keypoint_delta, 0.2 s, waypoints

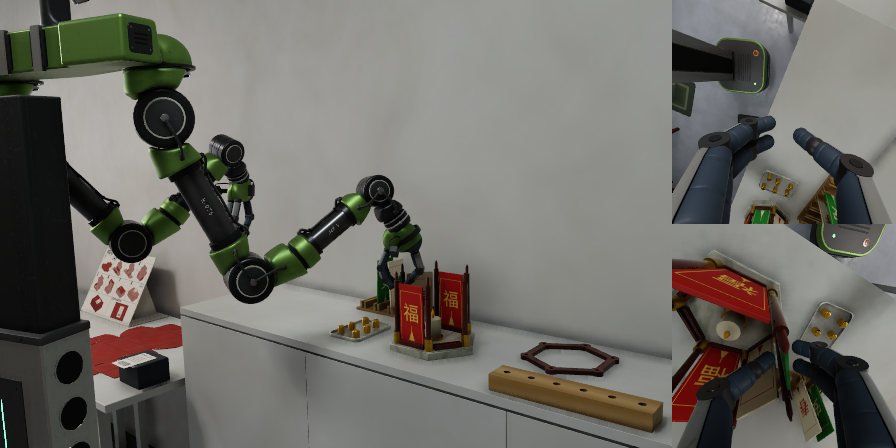R 139 354 1486, -6 96 26, -97 -12 23, 18, tips 0 -18 146, 12 17 147, -12 17 147. L -278 260 1754, -6 100 -8, 42 9 90, 19, tips 0 19 145, 12 -18 147, -12 -18 146. Base. Camera 509, 0 14 99, 100 3 0

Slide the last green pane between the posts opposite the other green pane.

R500500500504501499496500501t500498500i500502500m500502500 L500500500502500504498499496t500500500i500500499m500500500 B500500500
